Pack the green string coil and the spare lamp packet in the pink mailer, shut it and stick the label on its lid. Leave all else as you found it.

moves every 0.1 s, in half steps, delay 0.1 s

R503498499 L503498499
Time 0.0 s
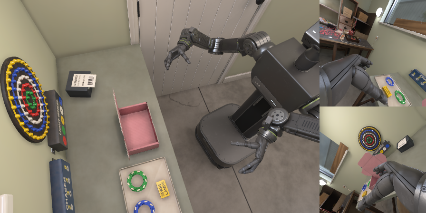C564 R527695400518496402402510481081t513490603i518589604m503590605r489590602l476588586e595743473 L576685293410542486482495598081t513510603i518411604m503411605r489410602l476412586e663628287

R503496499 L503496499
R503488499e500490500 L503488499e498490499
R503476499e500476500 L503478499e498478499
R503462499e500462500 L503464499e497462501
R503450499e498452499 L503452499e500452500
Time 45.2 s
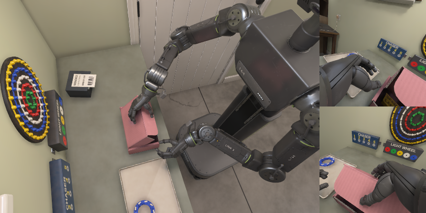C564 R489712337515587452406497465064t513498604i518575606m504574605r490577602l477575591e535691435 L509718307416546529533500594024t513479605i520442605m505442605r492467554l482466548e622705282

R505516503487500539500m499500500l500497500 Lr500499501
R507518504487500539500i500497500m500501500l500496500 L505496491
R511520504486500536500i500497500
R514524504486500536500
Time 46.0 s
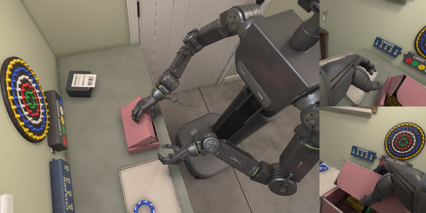C564 R491718338481578440416456469061t513497604i518569606m504573605r490578602l476570592e554700438 L511717303420547537542500591026t513480605i520441605m505441605r492466555l482466549e624702277

Rt500510501i500499500
R503508502t500510501i500498500m500497500
Ri500497500l500499500
Ri500495499m500497499
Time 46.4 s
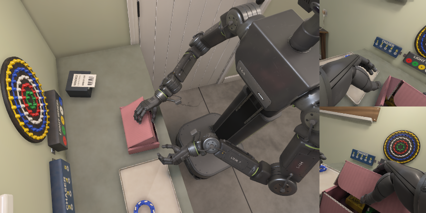C564 R492720338476575438420449470056t513502605i518569606m504571605r490578602l477570592e558702438 L511717303420547537542500591026t513480605i520441605m505441605r492466555l482466549e624702277

Rl500499500
Rt500506500i500495499l500499500
Rm500498500l500498500
hold
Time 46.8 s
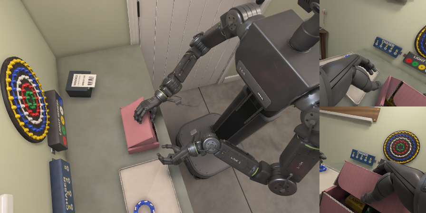C564 R492720338476575438420449470053t513503605i518568605m504570605r490578602l477569591e559702438 L511717303420547537542500591026t513480605i520441605m505441605r492466555l482466549e624702277

Rt499506500i499495500m500497500 L499500502
Rl500498500
Rm500497500
Ri500495500m500497500
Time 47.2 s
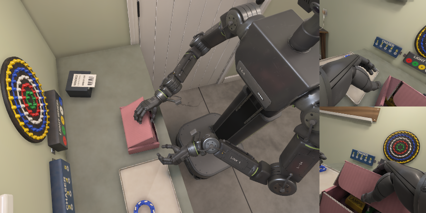C564 R492720338476575438420449470051t513505605i518567605m504570605r490578602l477568591e559702438 L511717303420547537542500591026t513480605i520441605m505441605r492466555l482466549e623702277

Rl500498500
hold
R502502501499500502500
R504508500495500513500 L498498499497504501500
R507514500490500524500 L496498500496506502500
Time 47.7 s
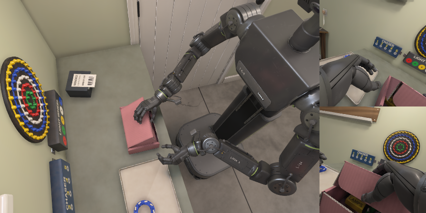C564 R492720338474573437421447470050t513505605i518566606m504569605r490578602l477567591e560702437 L510717304420547537542500591026t513480605i520441605m505441605r492466555l482466549e623702277

R509520501488500532500t500506500i500495499m500497500l500498500 L492498498494508503500
R510522499486500536500i500495499m500497500 L489498498492510505500t500501500i500499500m500499500
R509524501488500532500t500507500l500498500 L481496496487518506500
R509522501491500523500m500498500 L473496495483526509500
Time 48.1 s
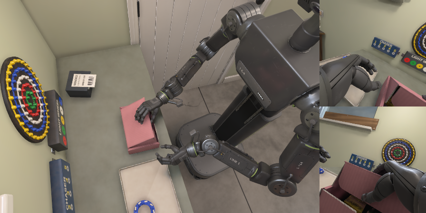C564 R493722338462563432432431474046t513506605i518563605m504566605r490578602l477565591e573707430 L508716303421547540548505588027t513480605i520441605m505441605r492466555l482466549e622701275

R508516502498502503500t500507500 L466496494479532508500t500501500m500499500
R506506501504502486500t500507500i500496500m500498500l500499500 L464496495478534510500t500502500i500499500m500499500
R506498501508500470500m500497500l500498500e435478550 L463494496477536512500m500499500
R505496503514500460500t500505500i500497500m500498500l500499500 L461494495477536512500i500499500m500499500
